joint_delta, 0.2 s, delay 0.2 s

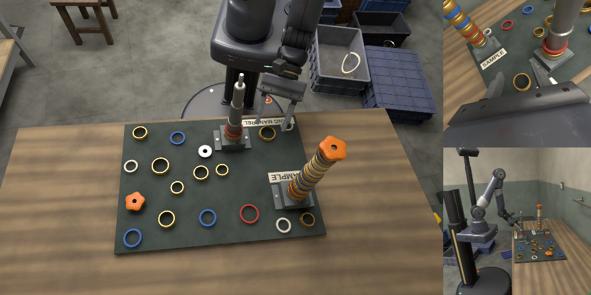R joints -38 42 134 -132 48 -4, 403 112 77, 77 -10 -63, -13 -99 0, 60. Torso joints 510. Base. Camera 820 31 674, -47 -5 -88, -18 98 4

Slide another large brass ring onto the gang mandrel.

R507528497458513530500 B500500500
